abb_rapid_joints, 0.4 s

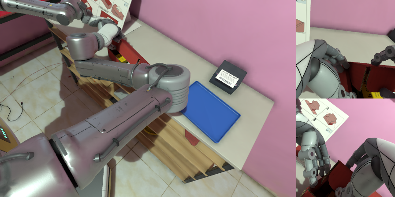R joints 78 22 -94 109 4 -89 109, 626 123 876, 53 9 -84, 83 14 54, 24, tips 14 22 134, 16 78 135, 7 47 78, -11 44 69. L joints 45 64 -57 110 71 -29 71, 653 170 831, -12 -76 -63, -99 5 13, 53, tips 13 -16 134, 25 -86 135, 6 -86 135, -12 -86 131. Torso joints 617. Base. Camera 230 -359 1372, 45 30 -84, 66 -75 9
T_ROB_R: MoveAbsJ [77.8,22.1,-94.2,109.3,3.6,-89.4,108.8], vmax, fine, tool0;
T_ROB_R: g_MoveTo 24.0;
T_ROB_R: Set_thumb [13.9,22.1,134.0];
T_ROB_R: Set_index [16.3,78.0,135.2];
T_ROB_R: Set_middle [6.8,46.7,77.6];
T_ROB_R: Set_ring [-10.7,43.6,68.9];
T_ROB_L: MoveAbsJ [44.8,64.2,-56.8,110.5,71.0,-29.3,71.2], vmax, fine, tool0;
T_ROB_L: g_MoveTo 53.3;
T_ROB_L: Set_thumb [13.0,-16.3,133.8];
T_ROB_L: Set_index [24.7,-85.8,135.2];
T_ROB_L: Set_middle [6.4,-85.7,135.1];
T_ROB_L: Set_ring [-11.6,-86.3,131.0];
Set_torso [616.7];
Set_base [0.0,0.0,0.0];

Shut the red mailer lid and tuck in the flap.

T_ROB_R: MoveAbsJ [76.6,21.6,-95.2,107.6,2.0,-88.4,109.1], vmax, fine, tool0;
T_ROB_R: g_MoveTo 7.2;
T_ROB_R: Set_thumb [14.5,36.1,131.4];
T_ROB_R: Set_index [17.9,65.0,132.6];
T_ROB_R: Set_middle [6.9,46.8,72.7];
T_ROB_R: Set_ring [-10.7,43.6,64.3];
T_ROB_L: MoveAbsJ [44.0,63.6,-57.1,110.1,69.2,-28.9,71.4], vmax, fine, tool0;
T_ROB_L: g_MoveTo 57.8;
T_ROB_L: Set_thumb [13.0,-13.7,134.2];
T_ROB_L: Set_index [22.9,-89.7,135.3];
T_ROB_L: Set_middle [6.5,-84.8,135.7];
T_ROB_L: Set_ring [-11.7,-86.5,131.1];
Set_torso [615.8];
Set_base [0.1,0.0,0.0];
